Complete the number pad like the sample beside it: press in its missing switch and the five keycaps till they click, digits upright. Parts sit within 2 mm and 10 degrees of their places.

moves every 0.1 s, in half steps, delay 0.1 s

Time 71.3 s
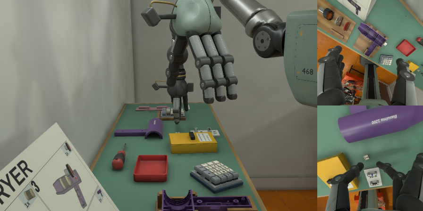C515 R513585536500600500513500599030t500475645i523603629m500523647r477598633e554459576 L511524388499600500452500588126t500576645i523426647m500426647r477426647e589455393

R503528491500470500500
R503518497500480500500
R502508501
R502502501
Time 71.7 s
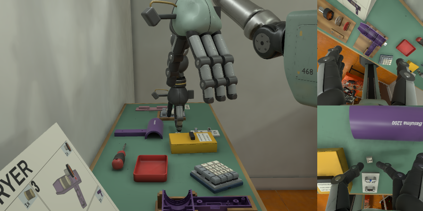C515 R513590535500600500493500600030t500475645i523603629m500523647r477598633e547463575 L511524388499600500452500588126t500576645i523426647m500426647r477426647e589455393

hold
R503498499500500500500
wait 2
R503508499t500502500m500497500e491504497
R501518498500502500500t500505500m500494500e482512496
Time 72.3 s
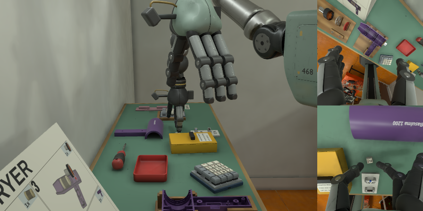C515 R513591535500600500492500600030t500475645i523603629m500523647r477598633e547464575 L511524388499600500452500588126t500576645i523426647m500426647r477426647e589455393

R501522498e481518500
R501520498t500505500m500494500e484516503
R503514499t500505500m500494500e487512500
R503506499t500505500m500494500
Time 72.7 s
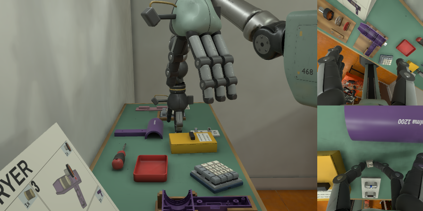C515 R513596535500600500493500600018t500480645i523603629m500516647r477598633e544467575 L511524388499600500452500588126t500576645i523426647m500426647r477426647e589455393

Rt500505500m500494500
R503504499t500505500m500494500
Rt500501499i500499501m500497498r500504496
Ri500498501r500503497
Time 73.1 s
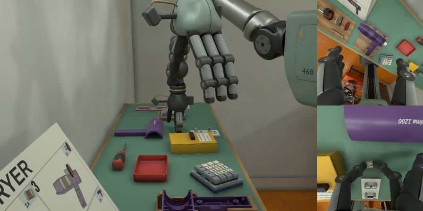C515 R513596535500600501493499600013t500483645i523603629m500514647r477598633e543467574 L511524388499600500452500588126t500576645i523426647m500426647r477426647e589455393

Ri500498502r500502498
Ri500498502m500497499
R502502501i500497502
R502498501i500498501
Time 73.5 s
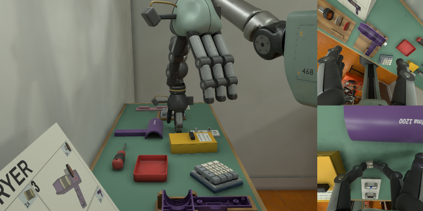C515 R513596535500600500493500600013t500483644i523601631m500514646r477596635e543467574 L511524388499600500452500588126t500576645i523426647m500426647r477426647e589455394

R503494499499504502500
R503486499499514502500i500499501
R502478501500526500500
R503470503500544500500
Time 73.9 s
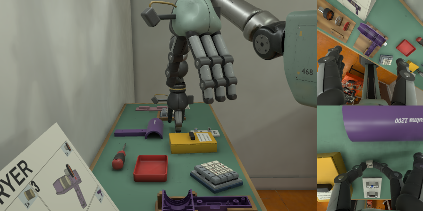C515 R512594535500600500500500600013t500483644i523598632m500514646r477596635e544467575 L511524388500600500452500588126t500576645i523426647m500426647r477426647e589455393

R502464505500560500500
R502460511500572500500
R500460517500582500500e531482509
R500462525500588500500e533484509
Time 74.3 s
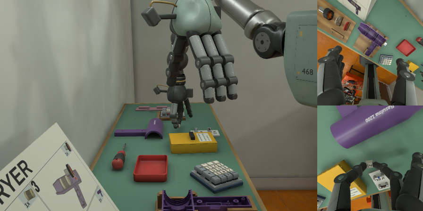C515 R512588536499600500539500592013t500483644i523597634m500514646r477596635e550464577 L511524388499600500452500588126t500576645i523426647m500426647r477426647e589455393

R498466529498588499500e531490513
R498472535498588499500
R498478537501586498500
R497482539501588498500
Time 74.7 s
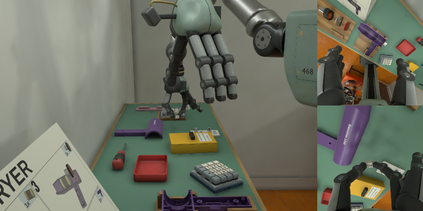C515 R512581542499600500587501549013t500483644i523597634m500514646r477596635e558461580 L511524388499600500452500588126t500576645i523426647m500426647r477426647e589455393

R496486541500588500500
R497488544500588500500
R498490542500586500500
R498492542500586500500
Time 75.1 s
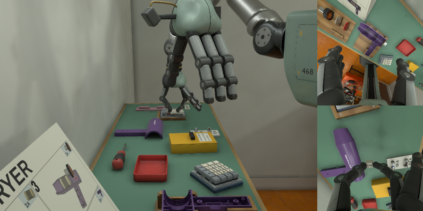C515 R510578553500600500597500476013t500483644i523597634m500514646r477596635e564462584 L511524388499600500452500588126t500576645i523426647m500426647r477426647e589455393

R496496543500586500500
R496498543500588500500e510508508
R496498543501588498500
R498496542501586498500
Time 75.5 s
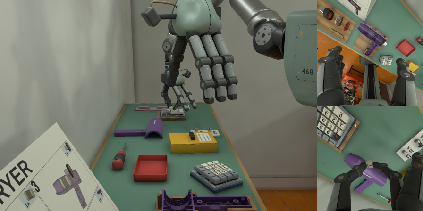C515 R509577562500600500562500422013t500483644i523597634m500514646r477596635e568463587 L511524388499600500452500588126t500576645i523426647m500426647r477426647e589455393

R497498544500588500500
R496500543500586500500
R496500543500588500500
R496502541500586500500
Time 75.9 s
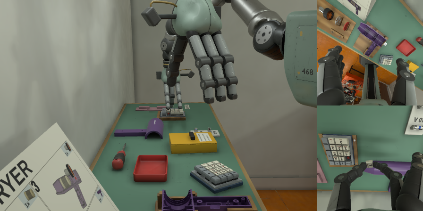C515 R508577572500600500501500400013t500483644i523597634m500514646r477596635e571466589 L511524388499600500452500588126t500576645i523426647m500426647r477426647e589455393

R498502542500586500500
R498504542500586500500
R496506541500588500500
R496508541500588500500
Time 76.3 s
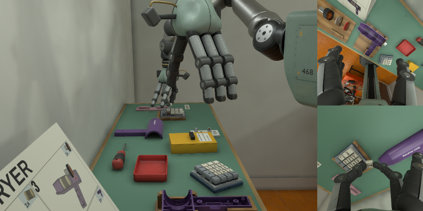C515 R507579581500600500439500421013t500483644i523597634m500514646r477596635e573470592 L511524388499600500452500588126t500576645i523426647m500426647r477426647e589455393

R497512539500586500500
R499516534500582500500
R500520525500576500500
R499520515500564500500
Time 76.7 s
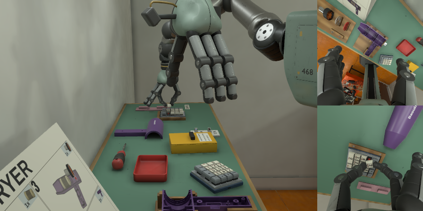C515 R506582589500600500404500472013t500483644i523597634m500514646r477596635e573475595 L511524388499600500452500588126t500576645i523426647m500426647r477426647e589455393

R501518504500550500500
R502514501500536500500
R503508499502522501500
R503502499502510501500
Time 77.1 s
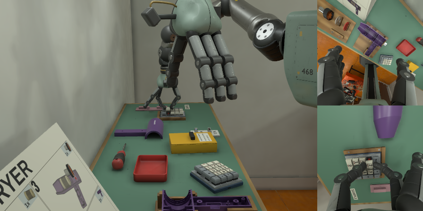C515 R505586591500600500400500507013t500483644i523597634m500514646r477596635e572479597 L511524388499600500452500588126t500576645i523426647m500426647r477426647e589455393

hold
R503498499
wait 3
R503500497m500499500r500502499
R505504498t500499500m500499500r500501500
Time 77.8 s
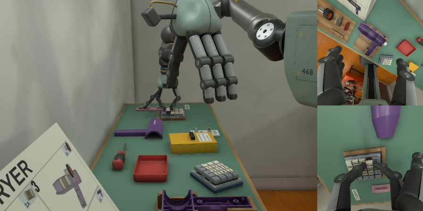C515 R505586590500600500400500509013t500483644i523597634m500514646r477596635e572480597 L511524388499600500452500588126t500576645i523426647m500426647r477426647e589455393

Rm500501500
hold
R503498499t500499500m500502500
Rt500498500
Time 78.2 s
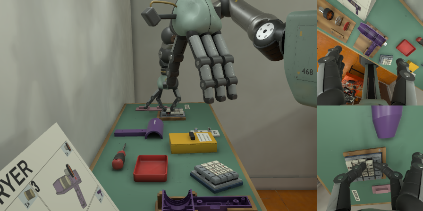C515 R506587590500600500400500509015t500482645i523597634m500515647r477596635e572480597 L511524388499600500452500588126t500576645i523426647m500426647r477426647e589455393

Ri500501499m500503500r500502499
Rt500499500i500503497r500504496
Ri500504497r500505495
Ri500504497r500506495
